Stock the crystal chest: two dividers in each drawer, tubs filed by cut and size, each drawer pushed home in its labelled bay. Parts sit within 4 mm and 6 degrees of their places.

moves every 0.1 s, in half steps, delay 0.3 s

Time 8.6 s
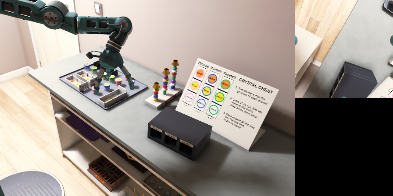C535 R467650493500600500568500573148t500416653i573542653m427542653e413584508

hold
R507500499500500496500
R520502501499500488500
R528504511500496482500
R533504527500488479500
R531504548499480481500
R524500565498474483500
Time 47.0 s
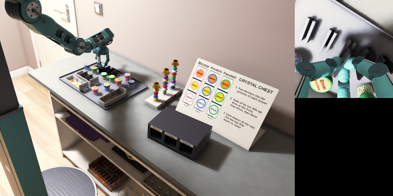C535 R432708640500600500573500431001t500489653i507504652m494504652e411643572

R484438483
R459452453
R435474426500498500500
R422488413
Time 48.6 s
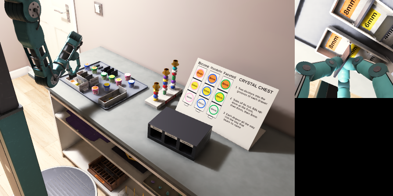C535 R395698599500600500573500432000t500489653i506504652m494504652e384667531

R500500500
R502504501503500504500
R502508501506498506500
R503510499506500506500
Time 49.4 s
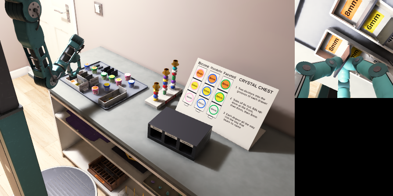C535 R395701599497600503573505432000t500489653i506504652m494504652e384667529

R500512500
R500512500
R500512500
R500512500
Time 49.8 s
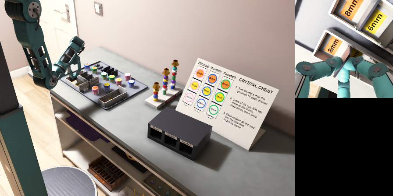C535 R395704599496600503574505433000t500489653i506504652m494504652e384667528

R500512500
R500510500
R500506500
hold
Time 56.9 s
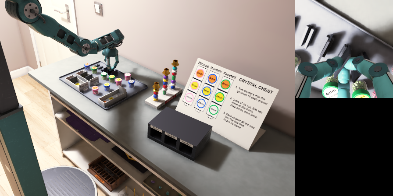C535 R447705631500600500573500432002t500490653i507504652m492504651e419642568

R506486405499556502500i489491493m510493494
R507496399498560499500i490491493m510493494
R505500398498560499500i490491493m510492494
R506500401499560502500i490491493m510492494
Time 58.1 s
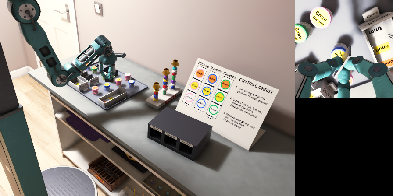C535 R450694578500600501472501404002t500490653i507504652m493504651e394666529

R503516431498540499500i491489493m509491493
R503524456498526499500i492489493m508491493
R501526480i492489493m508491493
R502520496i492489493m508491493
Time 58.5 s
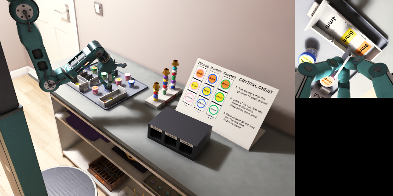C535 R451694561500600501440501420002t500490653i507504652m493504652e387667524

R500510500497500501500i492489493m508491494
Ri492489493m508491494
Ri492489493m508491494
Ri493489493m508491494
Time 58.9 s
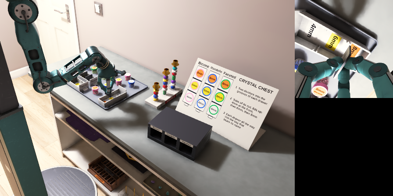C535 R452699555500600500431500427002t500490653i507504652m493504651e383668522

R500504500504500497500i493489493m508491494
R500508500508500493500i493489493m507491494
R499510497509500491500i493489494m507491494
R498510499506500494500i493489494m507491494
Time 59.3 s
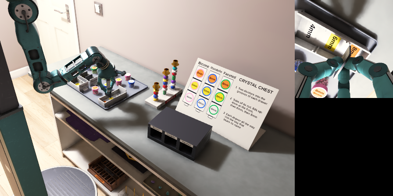C535 R452699555500600500431500427002t500490653i507504652m493504651e383668522

R498512499502500496500t500515492i493489494m507490494
R500512500i493489494m507490494
R500512500501500498500i493489494m507490494
R500512500i493489494m507490494
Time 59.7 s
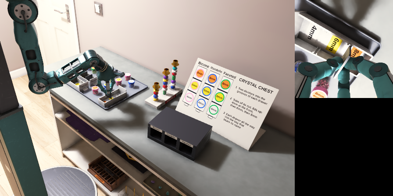C535 R452701555505600505431507428002t500490653i507504652m493504651e378668520

R500512500i493489494m507490494
R500512500i493489494m507490494
R500512500i493489494m507490494
R500512500i493489494m506490494
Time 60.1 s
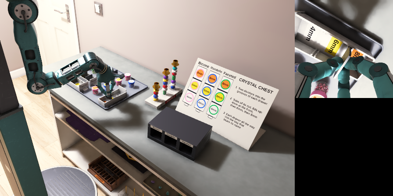C535 R452704555505600505431507428002t500490653i507504652m493504651e377668520

R502512501i493489494m506490494
R500512500i493490494m506489494
R500508500i493490494m506489494
Ri493490494m506489494
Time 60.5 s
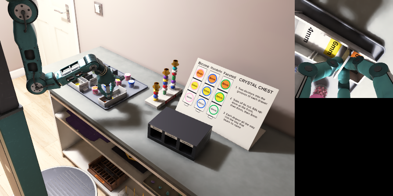C535 R452707555505600505431507428002t500490653i507504652m492504651e376668519

Ri493490495m506489495
Ri493490495m506489495
Rt500514493i493492495m507492495
Rt500506497i497496498m502496498
Rt500499500i500500499m500500499
Rt500499500i501501500m499501500
Rt500499500i502501500m498501500
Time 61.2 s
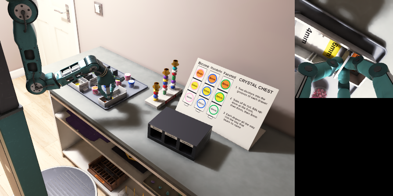C535 R452708555506600505431508428002t500490653i507504652m492504651e376667519

Rt500499499i502501500m498501500
Rt500497499i504502500m496502500
Rt500496499i504502500m496502500
Rt500497500
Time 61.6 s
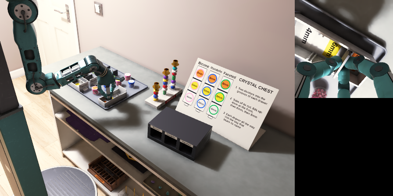C535 R452708555506600505431508428006t500487654i509505652m491505651e376668519

Rm499501501
Rt500501500m500500501
R500492500m500500501
R500480500
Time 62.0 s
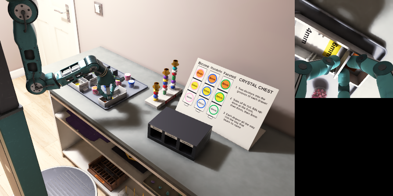C535 R452708555506600505431508428013t500484653i512507652m488507651e376668519

R501460507500496500500
R500444516500490500500
R501452544498472499500
R503478574496452500500
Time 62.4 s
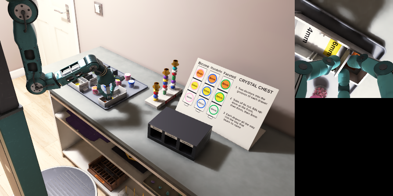C535 R452705555506600505432508427014t500485653i513507652m487507652e377668520

R504494593495440502500
R504496598495436502500
R504496598497436501500
R504496598497438501500
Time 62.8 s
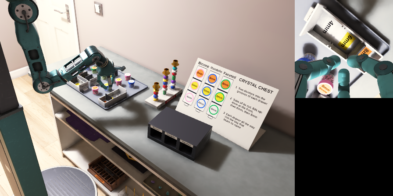C535 R452697563505600505447507416014t500485653i513507652m487507652e384667522

R502496597497438501500
R502496597497438501500
R503496595499438502500
R505496596499438502500
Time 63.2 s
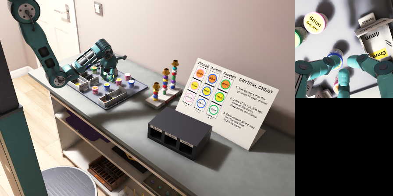C535 R453697584503600502490503401014t500485653i513507652m487507652e398665532

R504496598499436502500
R502494597499438502500
R501500587499444502500
R502510572499452502500
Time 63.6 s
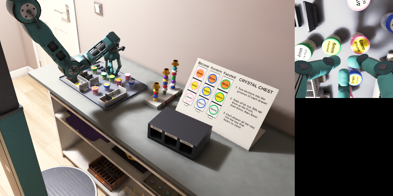C535 R453696604501600501535500406014t500485653i513507652m487507652e410658546

R503520545500470500500
R501524519502488501500
R500520500
hold
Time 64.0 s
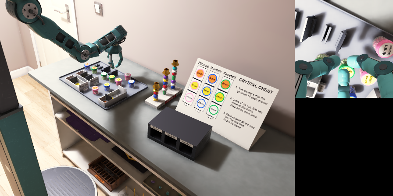C535 R454697622500600500569500428014t500485653i513507652m487507652e420645562

R499502497
hold
Rt500499499i501501500m499501500
R500506500t500495499i504502500m496502500
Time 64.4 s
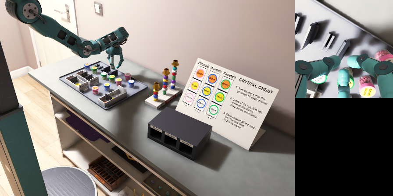C535 R454700624500600500573501432014t500485653i513507652m487507652e422643564

R500514500
R500524500t500497500
R500532500499498497500
R500532500
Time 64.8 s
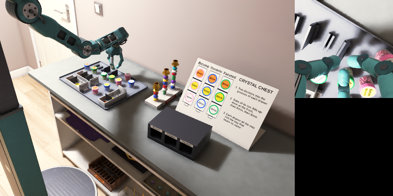C535 R454700624500600500573501432016t500484652i514508652m486508652e422643564

R500526500
R500514500
R498506499
hold
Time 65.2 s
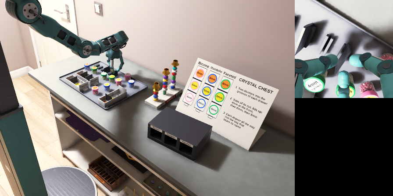C535 R454706624501600500573499432022t500481652i517510652m483510652e422642565

hold
Ri499499500
Rt500504500i496498500m504498500
hold
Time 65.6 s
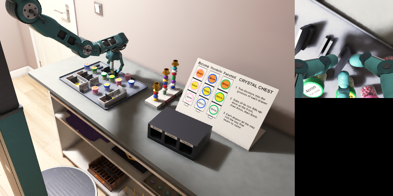C535 R454708624501600500573499432022t500481652i517510652m483510652e422642565

Rt500504500i496497500
Rt500504500i495497500m504498500
Rt500504500m504498500
Rt500504500i495497500m504498500
Rt500504500i495497500m504498500
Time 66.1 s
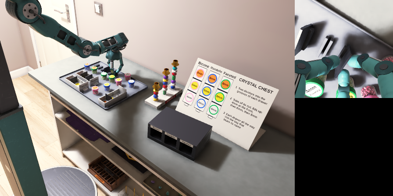C535 R454708624501600500573499432015t500484652i513508653m487508652e422642565

Rt500499500i499499499m504498500
Rt500499500i500500499m505497500
Rm505497500
Rt500504499i496497498m503498498
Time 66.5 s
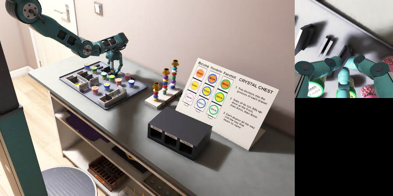C535 R454708624501600500573499432006t500488653i509505654m490506653e422642565

Rt500508496i490494495m507496494
Rt500512494i486492492m512493491
Ri486492492m513493491
R500492500
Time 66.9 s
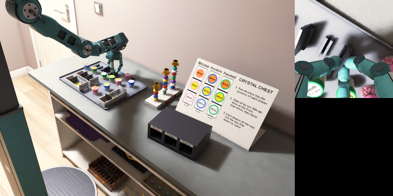C535 R454708624501600500573499432004t500487653i508505652m493504653e422642565

R500482500
R500462500
R500442500500502500500
R502438483500514500500
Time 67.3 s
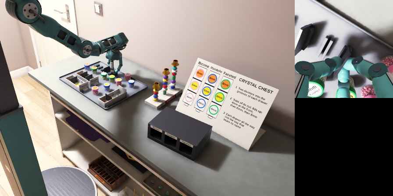C535 R454707624501600500573499432001t500489652i506503652m494504652e421643565

R505452457499532502500
R507472433499548502500
R508486422500556500500
R509494421500558500500
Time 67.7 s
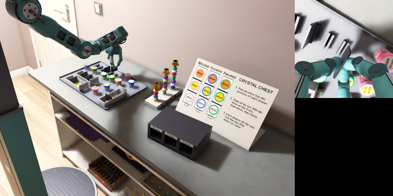C535 R454696622501600500569500427001t500489652i506503652m494504652e420646561

R508498422499560502500
R508498422499560502500
R508500422498560499500
R508500422498558499500
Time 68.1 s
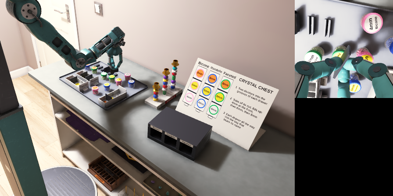C535 R456693609500600500540500408001t500489652i506503652m494504652e415654551

R509500421500558500500
R509500421500558500500
R509500421498560499500
R508502422497560501500
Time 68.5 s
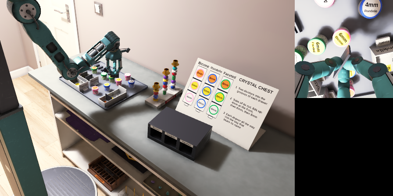C535 R457693592500600500498500400001t500489652i506503652m494504652e407661540

R508504422497558501500
R507510433498550499500
R504520446498540499500
R502528467498526499500
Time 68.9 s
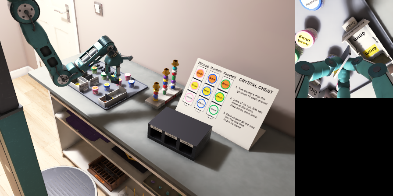C535 R459693576500600501456500410001t500489652i506503652m494504652e400665531

R500528487
R501518498
hold
hold
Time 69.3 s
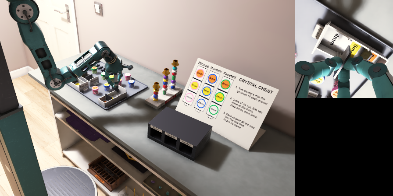C535 R460698564500600500431500428001t500489652i506503652m494504652e393666526

hold
R500502500
R500506500504500497500
R501510498506500494500
R499512497
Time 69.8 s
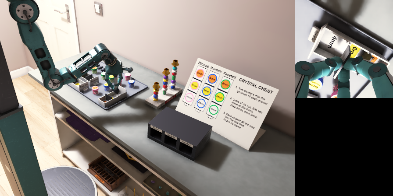C535 R460699564500600500431500428001t500489652i506503652m494504652e392666526

R498512499502500496500
R500512500
R500512500
R502512501
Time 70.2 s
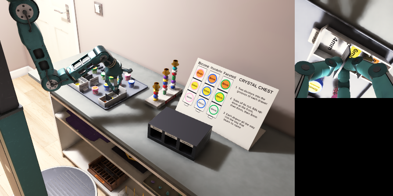C535 R460701564503600502431503428001t500489652i506503652m494504652e390667525

R500512500
R500512500
R500512500
R500512500
